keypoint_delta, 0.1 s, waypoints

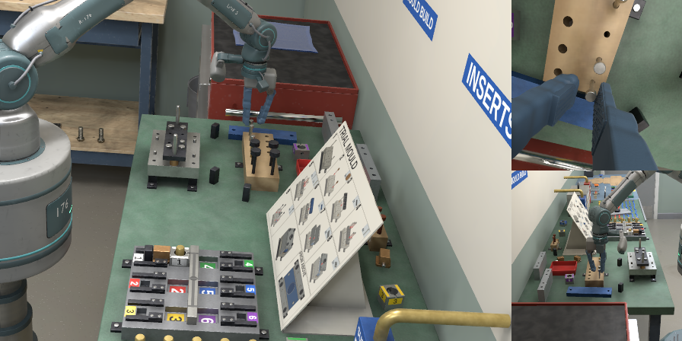R 75 880 1889, 1 100 0, -100 1 -5, 21. Base. Camera 967, 5 48 88, 99 -11 0

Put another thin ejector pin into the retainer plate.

R503508500498500500498500500 B500501500
